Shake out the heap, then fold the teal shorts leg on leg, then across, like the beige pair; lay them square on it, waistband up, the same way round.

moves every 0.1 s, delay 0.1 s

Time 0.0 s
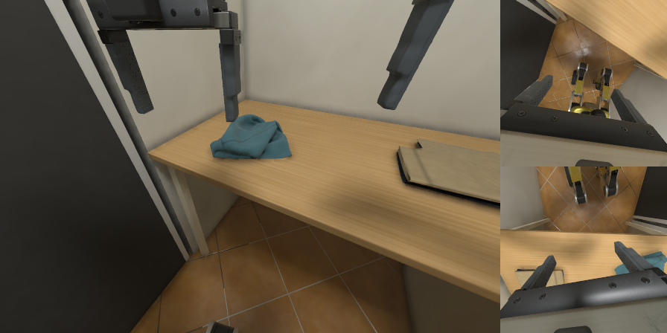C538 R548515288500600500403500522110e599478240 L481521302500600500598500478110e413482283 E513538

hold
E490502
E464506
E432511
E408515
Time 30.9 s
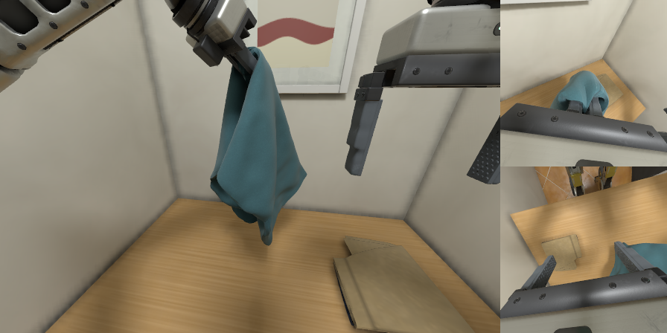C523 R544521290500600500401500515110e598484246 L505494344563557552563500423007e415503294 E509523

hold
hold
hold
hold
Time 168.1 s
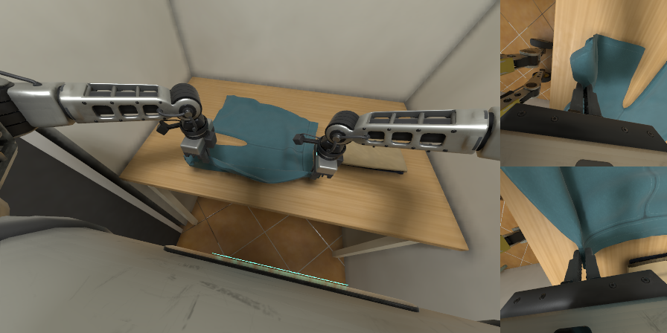C557 R554625320500600499520501598009e603537280 L465614329500600500521500598005e401543302 E512557

R502490505 L504474513
R502490506 L504476514
R502489507 L504477515
R502490509 L504478517e507488507
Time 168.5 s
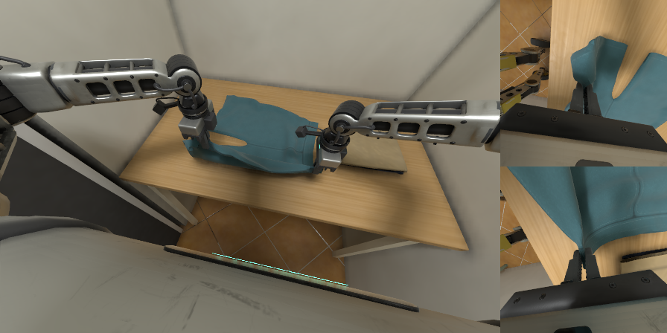C557 R555620323500600499520501598009e604535280 L467602335500600500521500598005e402539304 E512557

R503491510 L504479519
R503492510 L505482519
R503493509 L505485517
R502494507 L504488514
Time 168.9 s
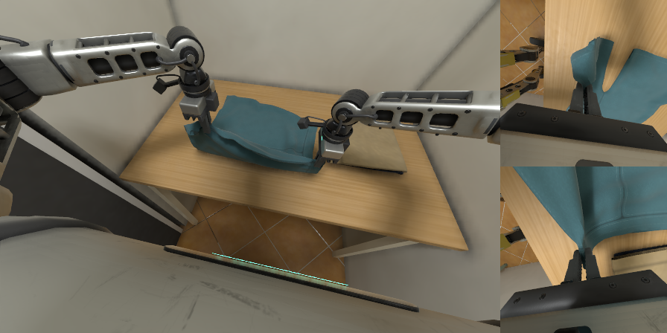C557 R556616327500600499520501598009e603533280 L469593343500600500521500598005e406535307 E512557

R502496506 L502492510
L501496506
hold
hold
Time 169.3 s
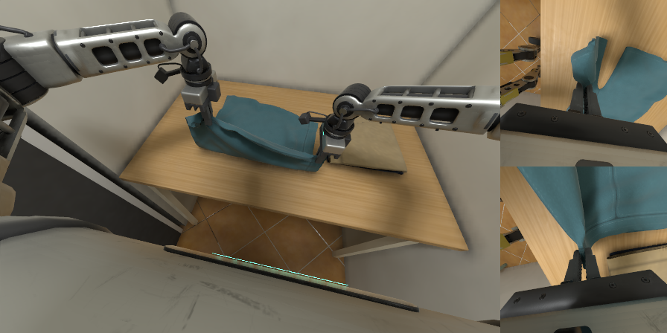C557 R557614329500600499520501598009e603532281 L470590347500600500521500598005e409533309 E512557

hold
R500500500
hold
hold
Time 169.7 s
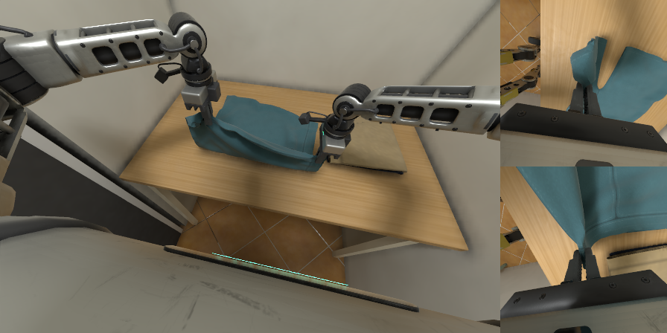C557 R557614329500600499520501598009e603532281 L470590347500600500521500598005e409533309 E512557

hold
hold
hold
hold
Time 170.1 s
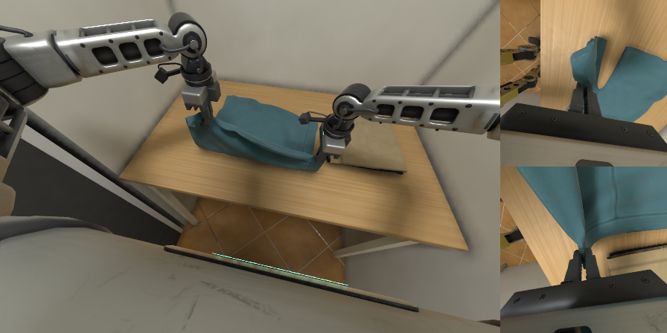C557 R557614329500600499520501598009e603532281 L470590347500600500521500598005e409533309 E512557

hold
hold
R500499500 L500499500
Re501500500 Le500502500
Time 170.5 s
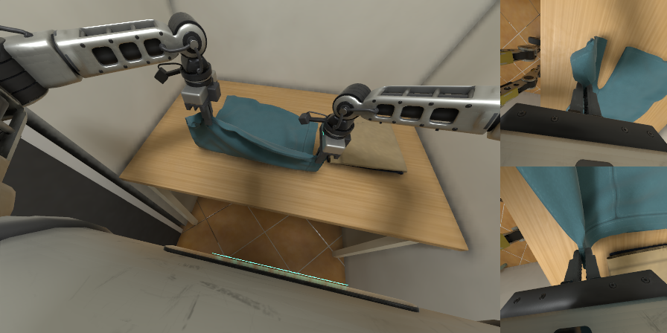C557 R556614329500600499520501598009e603532281 L470590347500600500521500598005e409533309 E512557

hold
Re502504499 Le500506500
Re503506498 L500499500e500508501
Re503508498 Le501510501
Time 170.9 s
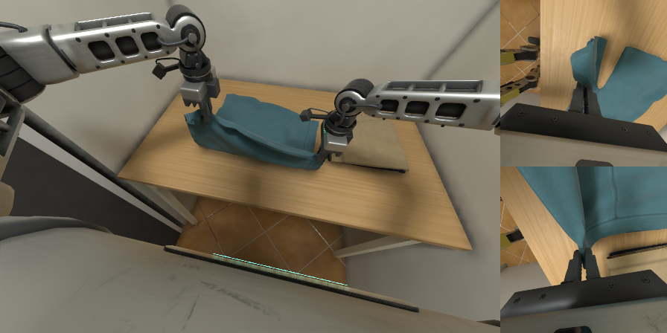C557 R556611329500600499520501598009e603529281 L470587347500600500521500598005e409531309 E512557

Re503509498 Le501510501
Re502508497 Le501511501
Re502510498 Le501512501
Re502511497 Le502512501
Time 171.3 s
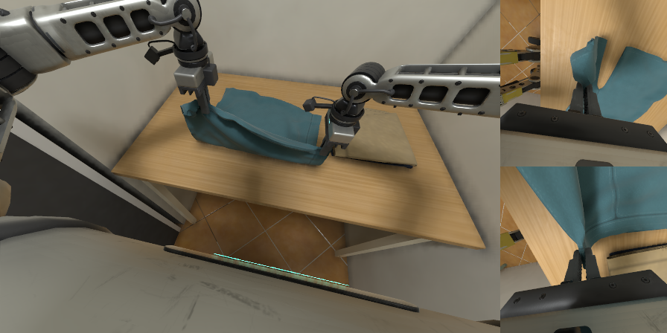C557 R556603329500600500520500598009e604525280 L470578347500600500521500598005e409528309 E512557

Re502511497 Le502512501
Re502511497 Le502513501
Re502511497 Le502512501
Re501511498 Le503511501
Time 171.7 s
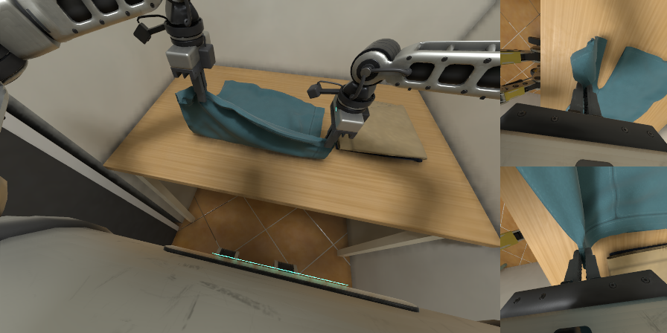C557 R557593329500600500520500598009e605520279 L470569347500600500521500598005e409524309 E512557

Re501510498 Le503510501
Re501509498 Le503510501
Re500508499 Le502508501
Re500507499 L500501500e502507501
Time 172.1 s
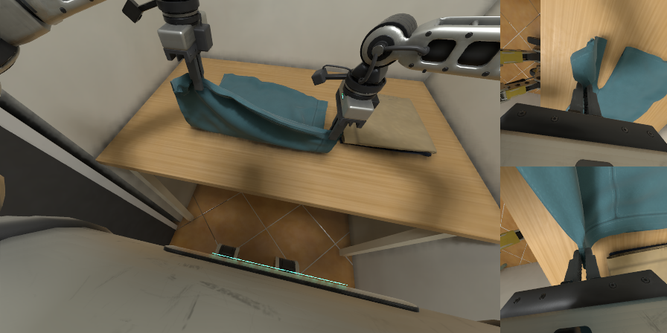C557 R557586329500600500520500598009e606518278 L470562347500600500521500598005e410522310 E512557

R500501500e500505499 Le502505501
Re500503499
hold
hold
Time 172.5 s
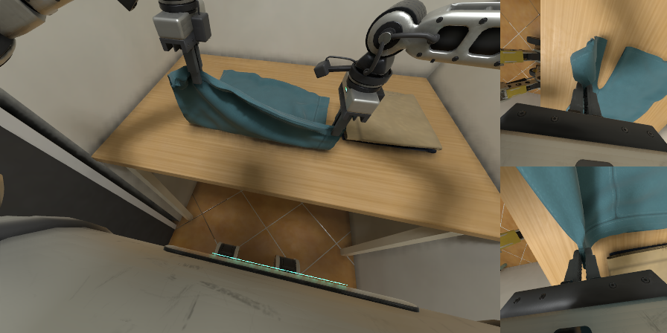C557 R557582329500600500520500598009e606516277 L470558347500600500521500598005e410520310 E512557

hold
hold
hold
B501500500
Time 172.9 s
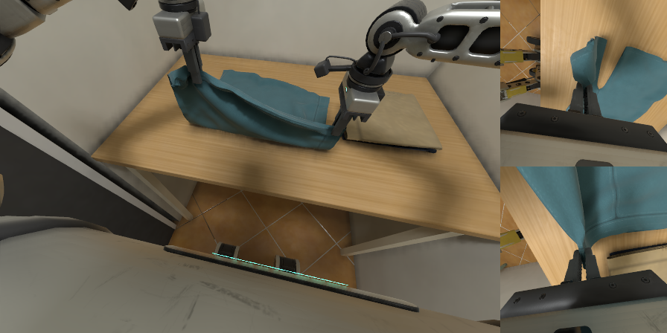C557 R557582329500600499520501598009e606516277 L470558347500600500521500598005e410520310 E512557

B509500500
B522500500
B536500500
B548500500
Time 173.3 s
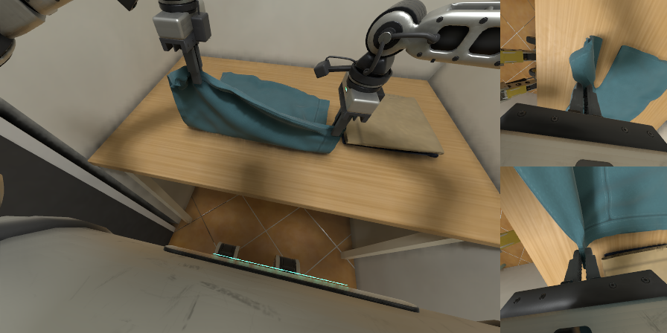C557 R556582329500600500520500598009e605516276 L470558347500600500521500598005e410520308 E512557

B555500501
B558500501
B556500500
B549500500
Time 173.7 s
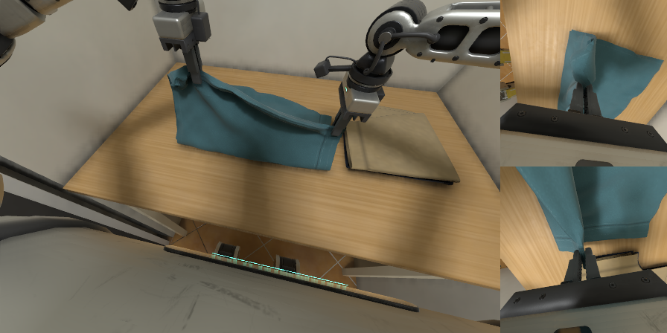C557 R557582329500600499520501598009e605516274 L470558347500600500521500598004e410520307 E512557

B538500500
B524500500
B509500500
hold
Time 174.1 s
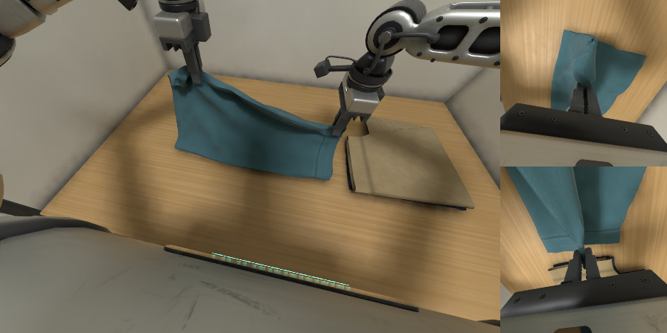C558 R556582329500600499520501598009e605516276 L470558347500600499521501598004e410520309 E512557

hold
hold
hold
hold
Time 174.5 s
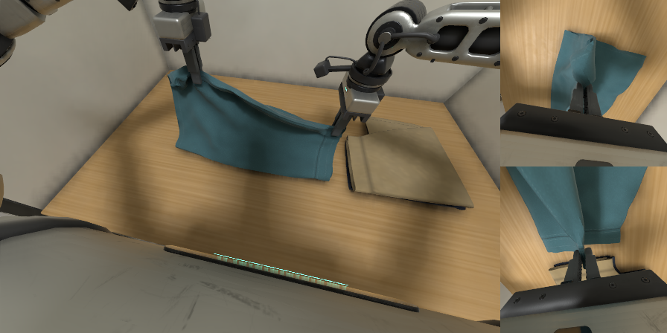C557 R556582329500600499520501598009e606516277 L470558347500600500521500598004e410520310 E512557

hold
hold
hold
hold
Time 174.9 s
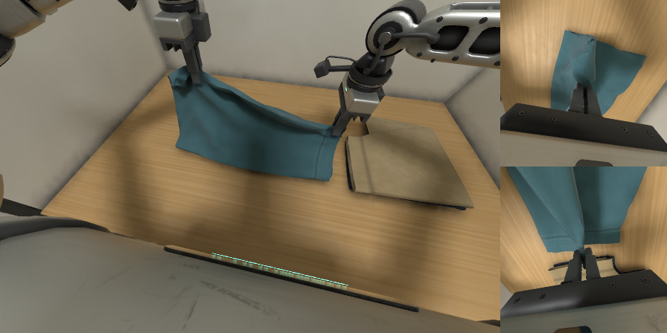C557 R556582329500600499520501598009e606516277 L470558347500600500521500598004e410520310 E512557

hold
hold
hold
hold
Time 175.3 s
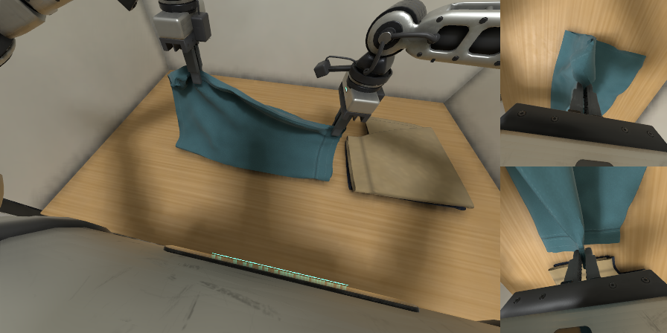C557 R556582329500600499520501598009e606516277 L470558347500600500521500598004e410520310 E512557

R501501502 L501502505
R501503503 L503504510
R502505505499500500500 L505507516501500500500
R503506506 L506508520
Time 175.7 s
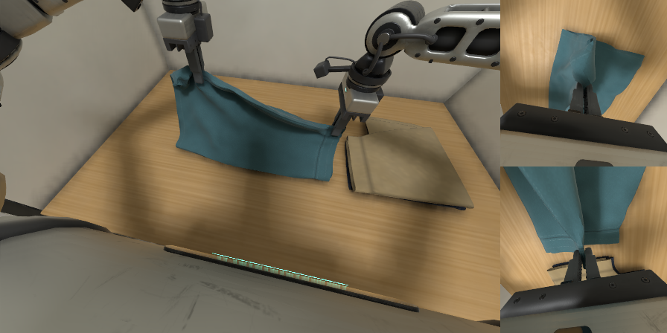C557 R557583330500600499520501598009e605516278 L471559350500600500521500598004e412520311 E512557

R504508507499500500500 L507511523501500500500
R504508508498500501500 L508513524502500500500
R504508508498500501500 L508515524
R503508507498500500500 L507516524502500499500
